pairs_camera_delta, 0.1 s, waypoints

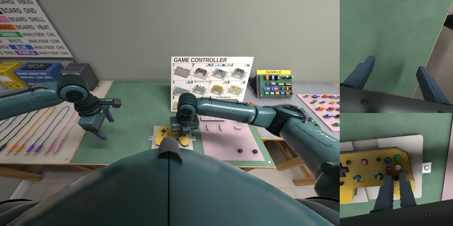R 59 101 543, 1 63 78, 99 -10 7, 12. L -258 63 470, 0 62 79, -1 79 -62, 74. Base. Head 0 52. Camera 535, 0 -62 -78

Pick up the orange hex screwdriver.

R: position x=+4 y=-13 z=-14 rotation rx=+0.3 ry=-0.3 rz=+0.2 | L: position x=+0 y=+0 z=+0 rotation rx=-0.5 ry=-0.2 rz=-0.3 | base forward=+0 left=+0 turn_left=+0.0 | head pan=-0.4 tilt=-0.2
